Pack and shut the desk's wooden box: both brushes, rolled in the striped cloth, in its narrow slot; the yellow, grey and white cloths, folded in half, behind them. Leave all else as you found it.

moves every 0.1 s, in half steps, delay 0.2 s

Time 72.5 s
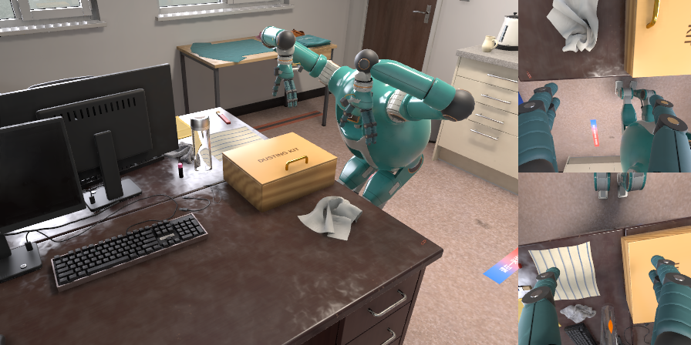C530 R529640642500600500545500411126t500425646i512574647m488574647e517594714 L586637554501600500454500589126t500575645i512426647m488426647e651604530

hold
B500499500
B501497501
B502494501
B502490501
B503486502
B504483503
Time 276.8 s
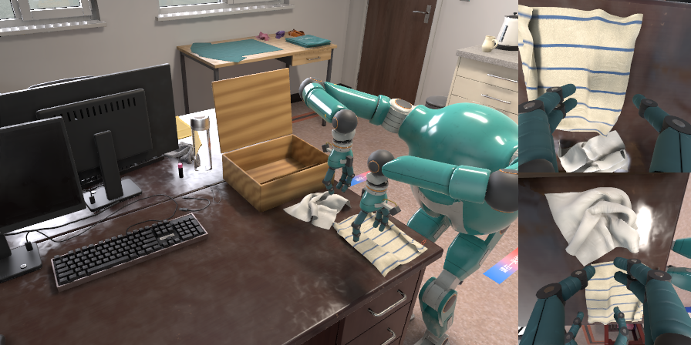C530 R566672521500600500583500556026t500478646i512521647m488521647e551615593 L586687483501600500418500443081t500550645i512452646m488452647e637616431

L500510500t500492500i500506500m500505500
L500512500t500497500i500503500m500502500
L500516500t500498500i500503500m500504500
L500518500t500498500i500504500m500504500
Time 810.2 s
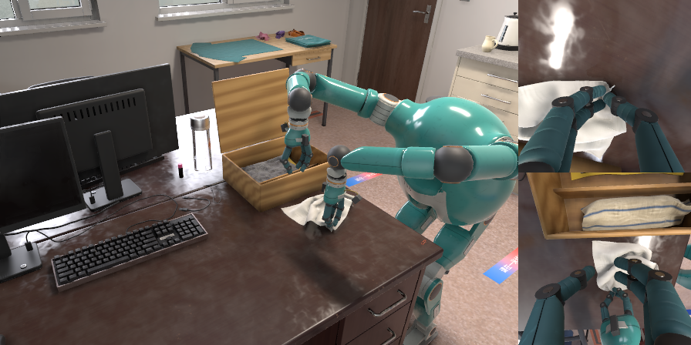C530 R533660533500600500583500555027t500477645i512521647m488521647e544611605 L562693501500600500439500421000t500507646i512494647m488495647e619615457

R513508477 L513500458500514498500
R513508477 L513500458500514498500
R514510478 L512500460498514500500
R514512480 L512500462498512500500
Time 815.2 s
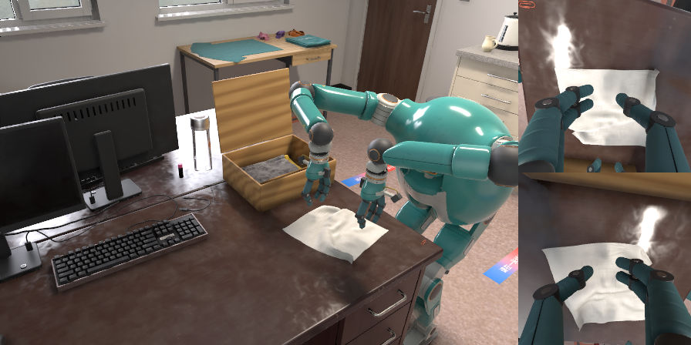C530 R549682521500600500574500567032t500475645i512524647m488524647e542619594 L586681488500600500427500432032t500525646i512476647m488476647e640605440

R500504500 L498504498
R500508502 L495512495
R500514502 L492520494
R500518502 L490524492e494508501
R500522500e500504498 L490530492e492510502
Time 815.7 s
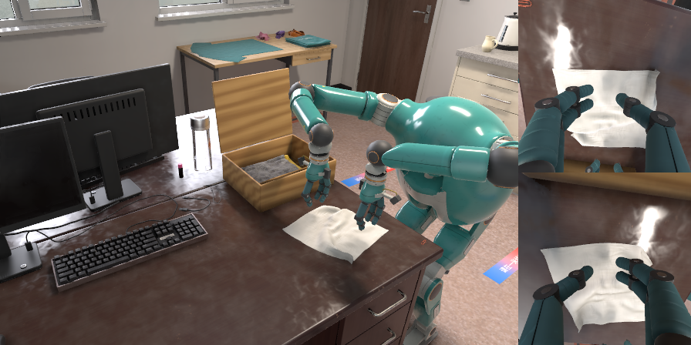C530 R549683521500600500574500567032t500475645i512524647m488524647e541619594 L585683488500600500427500432032t500525646i512476647m488476647e640606440

R500524500e499506496 L492532492500498500500
R500526500e499510494 L495532495
R500530502e498510500 L495534497
R500530500 L498532498
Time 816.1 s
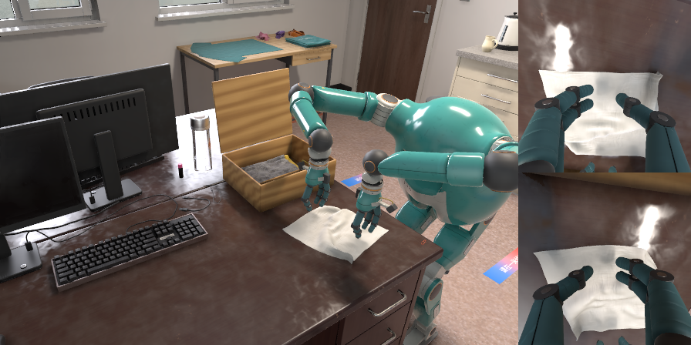C530 R549688521500600500574500567032t500475645i512524647m488524647e541621594 L583689486500600500427500431032t500525646i512476647m488476647e638609440

R500530500 L500530500
R500524500 L500522500
R500514500 L500514500
R500506500 L500508500
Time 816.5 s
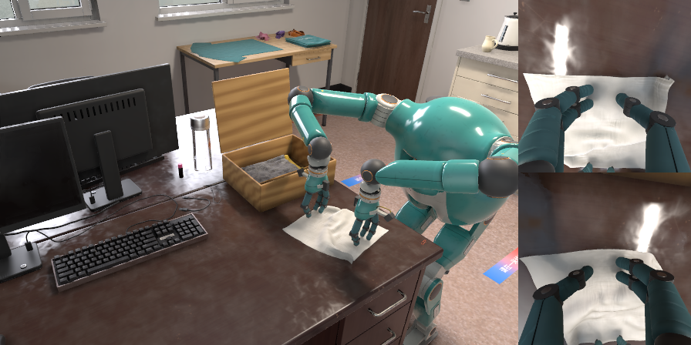C530 R549695521500600500574500567032t500475645i512524647m488524647e541623593 L583696486500600500427500431032t500525646i512476647m488476647e636612440

hold
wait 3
R500502500
R500504500 L500504500
R500506500 L500506500
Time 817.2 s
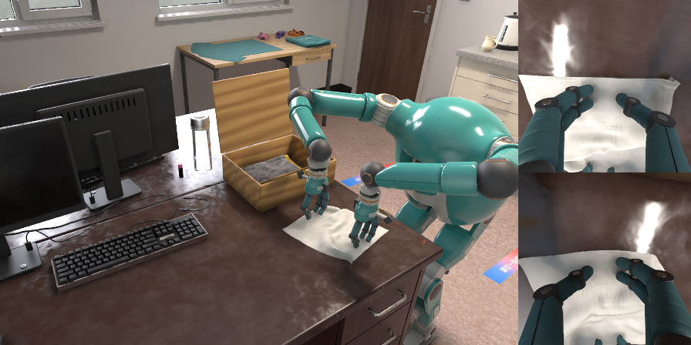C530 R549696521500600500574500567032t500475645i512524647m488524647e541624593 L583697486500600500427500431032t500525646i512476647m488476647e636614440

R500508500 L500508500
R500508500
hold
hold
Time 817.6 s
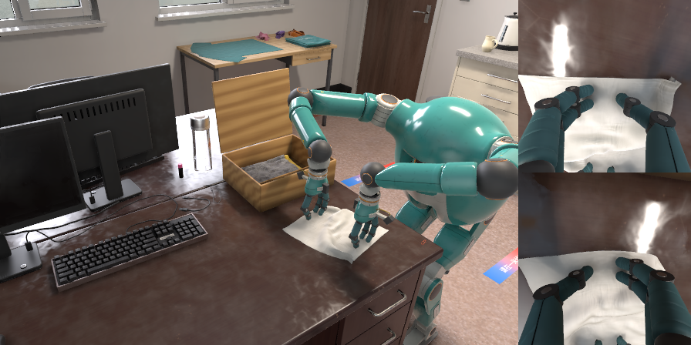C530 R549697521500600500574500567032t500475645i512524647m488524647e541625593 L583698486500600500427500431032t500525646i512476646m488477647e636614440

Ri500501500
Lm500499500
hold
R500506500
Rm500501500
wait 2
Rt500505500i500496500m500496500 Lt500495499i500504500m500504500
Lt500495500
Rm500496500 Lt500495500i500504500m500505500
Rt500505500i500496500m500496500 L500506498t500496500i500504500m500504500
Rm500496500 Lt500495500i500504500m500504500
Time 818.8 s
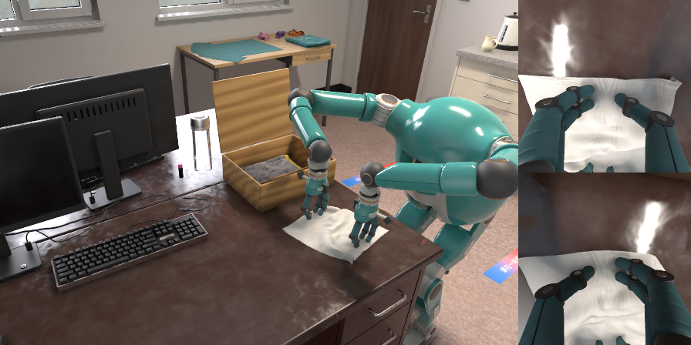C530 R549697521500600500574500567027t500478645i512522646m488522646e541625593 L583698486500600500427500431027t500522645i512478646m488479646e636614440

Rt500504500i500496500m500496500 Lm500504500
Rt500504500m500496500 Lt500496500i500503500m500504500
R500508502t500504500i500497500m500496500 Lt500496500i500503500m500504500
Rt500504501i500497501m500496501 Lt500496500i500503500m500504500
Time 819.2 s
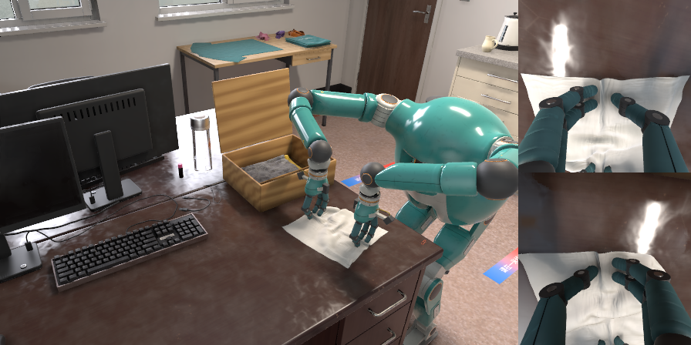C530 R549697521500600500574501567018t500483645i512518646m488517646e541625593 L583698486500600500427500431017t500517645i512483646m488483646e636614440

Rt500504501i500497501m500496501 Lt500496500i500503501m500504500
R500506500t500504500i500496500m500496500 L502508500t500496500i500503501m500504500
Rt500505500i500495500m500495500 Lt500496500i500503500m500504500
Rt500505500i500495500m500495500 L500508498t500496500i500504500m500504500
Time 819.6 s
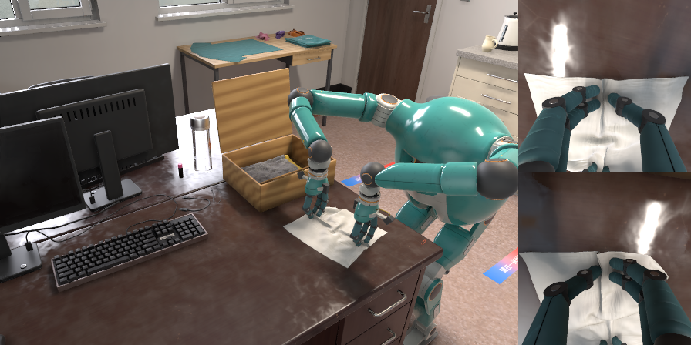C530 R549697521499600499574501567010t500487646i512514646m488513647e541625593 L583698486500600500427500431009t500513645i512486646m488487646e636614440

Rt500505500i500496500m500495500 L500506498t500496501m500504501
Rt500505500i500496500m500495500 Lt500496501i500503501m500504501
R498508502t500505500i500495500m500494500 Lt500495500i500504501m500505500
R498508502t500500499i500495500 Lt500498499i500504500m500506499
